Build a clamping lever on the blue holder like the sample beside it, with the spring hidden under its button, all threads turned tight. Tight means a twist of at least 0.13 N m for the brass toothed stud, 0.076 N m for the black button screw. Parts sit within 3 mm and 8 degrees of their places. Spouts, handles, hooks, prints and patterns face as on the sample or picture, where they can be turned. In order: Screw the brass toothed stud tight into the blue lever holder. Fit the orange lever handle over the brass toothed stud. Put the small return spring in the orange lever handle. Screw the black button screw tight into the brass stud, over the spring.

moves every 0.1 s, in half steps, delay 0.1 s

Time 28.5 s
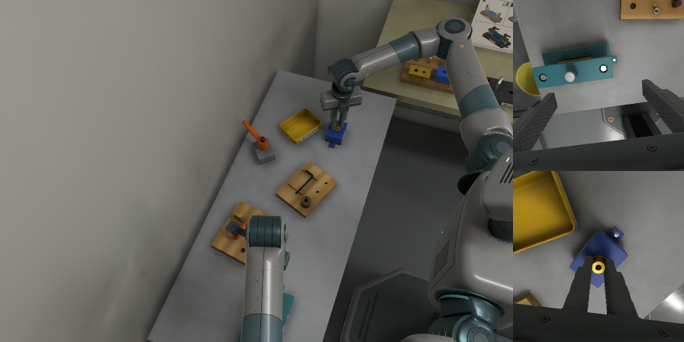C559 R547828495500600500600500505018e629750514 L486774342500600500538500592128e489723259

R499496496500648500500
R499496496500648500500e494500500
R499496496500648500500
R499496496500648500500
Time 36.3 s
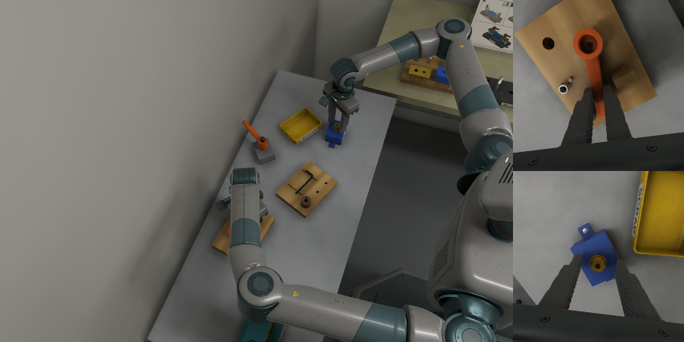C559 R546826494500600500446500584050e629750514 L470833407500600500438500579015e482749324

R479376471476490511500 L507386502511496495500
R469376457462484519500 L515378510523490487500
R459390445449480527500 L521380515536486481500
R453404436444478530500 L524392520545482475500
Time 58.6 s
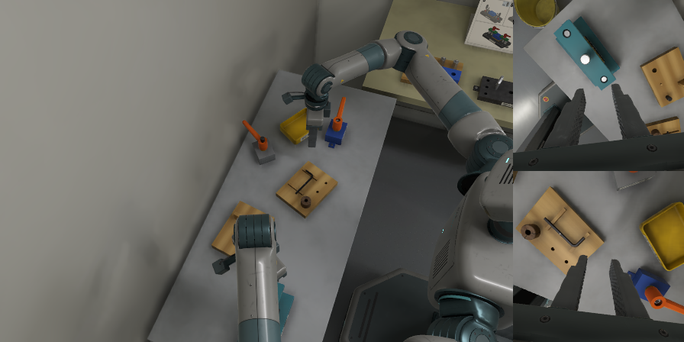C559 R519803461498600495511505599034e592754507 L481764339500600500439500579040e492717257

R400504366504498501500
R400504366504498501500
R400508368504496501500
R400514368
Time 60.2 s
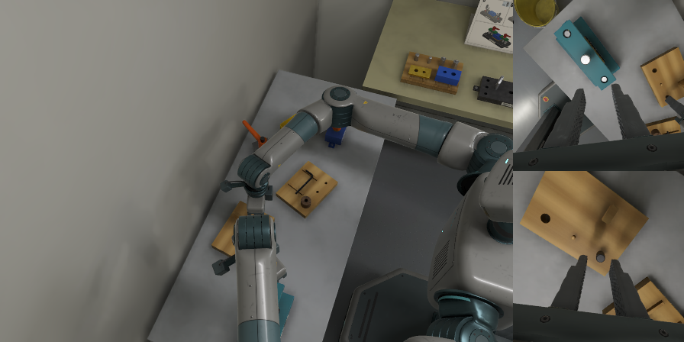C559 R478822407500600500508500600034e541762464 L481764338500600500439500579040e492717257

hold
hold
R503498503
R504500505
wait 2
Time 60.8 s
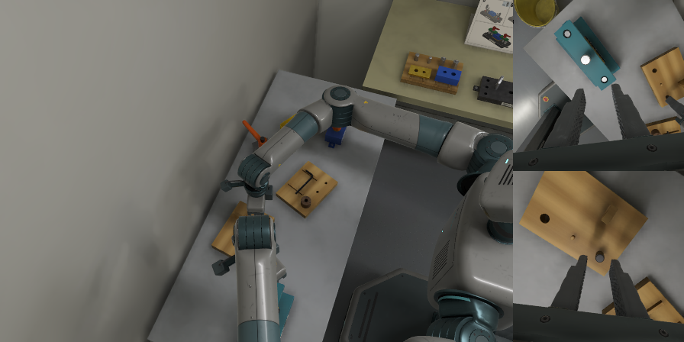C559 R478822408500600500508500600034e541762464 L481764338500600500439500579040e492717257

hold
hold
R502510501
R501522502
R501536502
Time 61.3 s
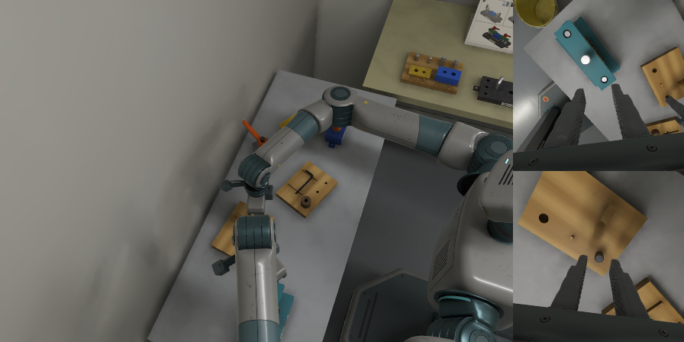C559 R478823408500600500508500600034e541762465 L481764338500600500439500579040e492717257

R501542502
R502540501
R502532501
R502520501
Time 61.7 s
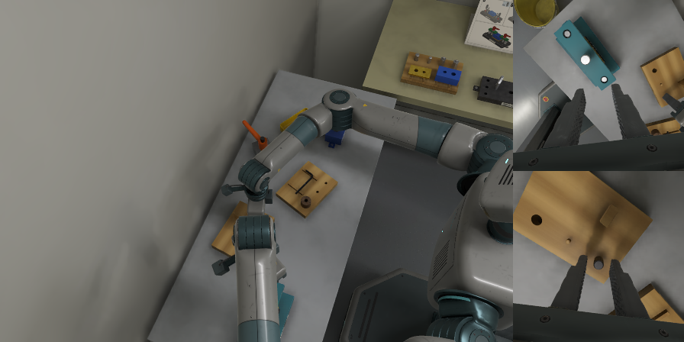C559 R477829408500600500508500600034e541766464 L481764338500600500439500579040e492717257

hold
hold
hold
hold
R504498499500500500466
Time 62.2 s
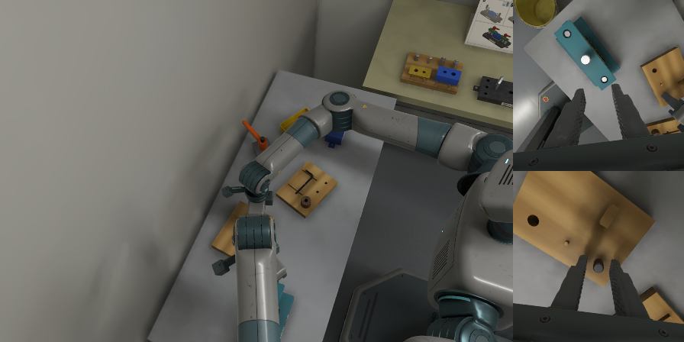C559 R477831408500600500508500600034e541767464 L481764338500600500439500579040e492717257

hold
hold
R502498501
R502486501
R502464501
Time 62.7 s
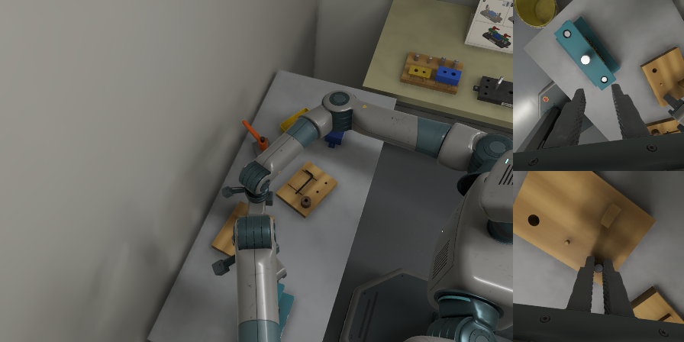C559 R477831408500600500508500600013e541767464 L481764338500600500439500579040e492717257

R506430507
R515396517
R532382541
R557388569498500501500
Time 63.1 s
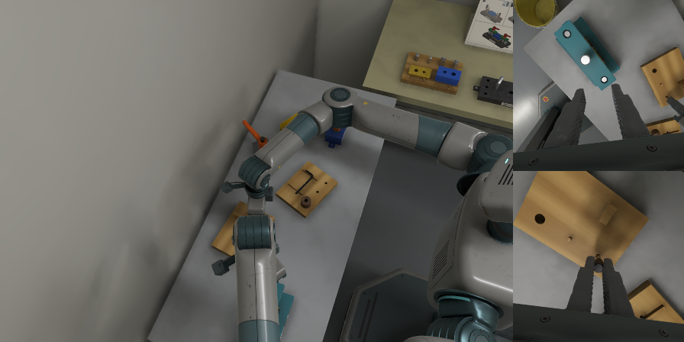C559 R478823409500600500508500600013e541762465 L481764338500600500439500579040e492717257

R579408596496500501500
R592428613
R599444624494500500500
R602456627
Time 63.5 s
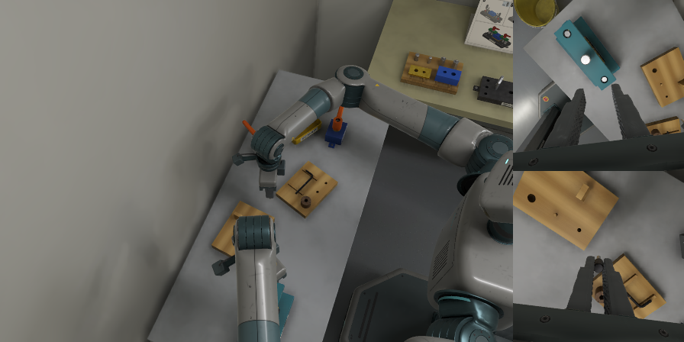C559 R488807422498600499508501600013e551754479 L481764338500600500439500579040e492717257

R605466628494498500500
R605470628
R605474628496500501500e635494587
R605474628496500501500e640494577
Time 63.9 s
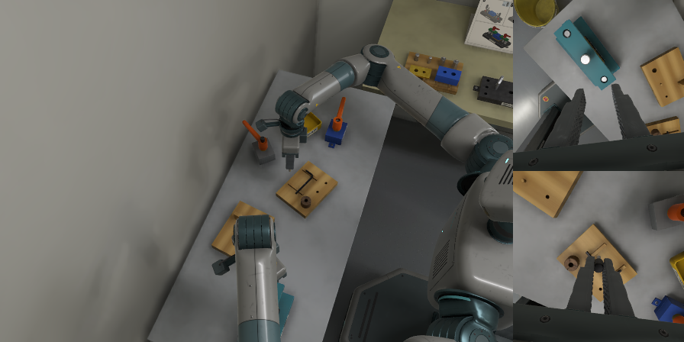C559 R505800442498600495507505600013e571753496 L481764338500600500439500579040e492717256

R604474626494500502500e644494567
R604474626e645494557
R604476626496500501500
R604482626496500501500
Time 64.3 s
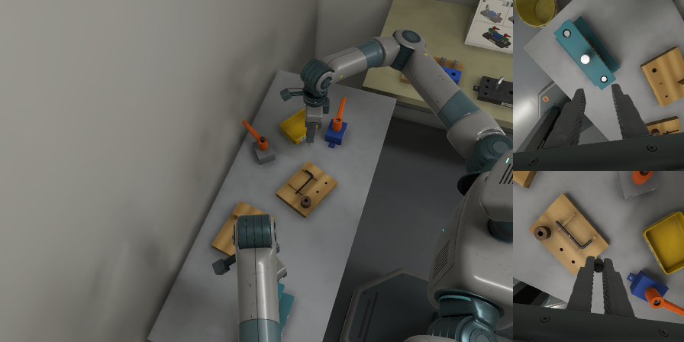C559 R521796463496600493507508599013e596751508 L482764338500600500439500579040e492717257

R602492625496500501500
R599506624496500501500
R589526610
R573548588498500501500
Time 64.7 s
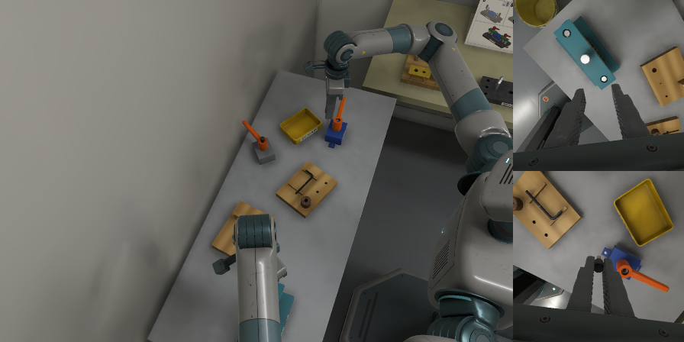C559 R538795484495599490507511599013e619752514 L482764339500600500439500579040e492717257

R549562557
R527564530
R512550511
hold
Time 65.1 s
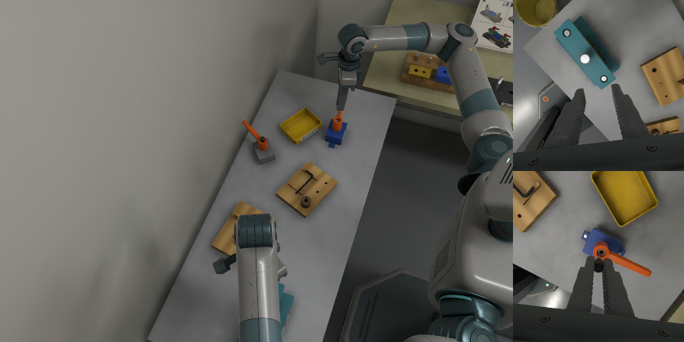C559 R547804496495599488507512599013e633755514 L482764339500600500439500579040e492717257

R501510498
hold
hold
hold
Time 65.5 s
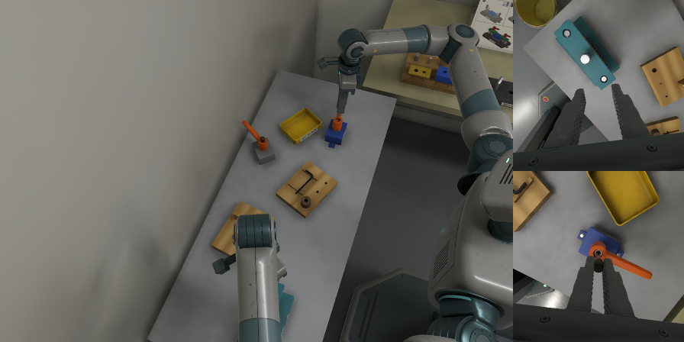C559 R548808497495599489507511599013e635756514 L482764339500600500439500579040e492717257

hold
hold
R500498494
hold
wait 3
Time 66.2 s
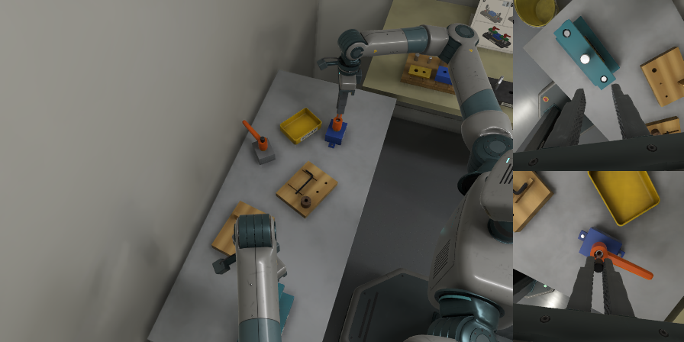C559 R548808496495599489507511599013e634756514 L482764339500600500439500579040e492717257

R499506498501490502500
R497514497502480501500
R497522497
R498526494
R501528496500496500500e500504500
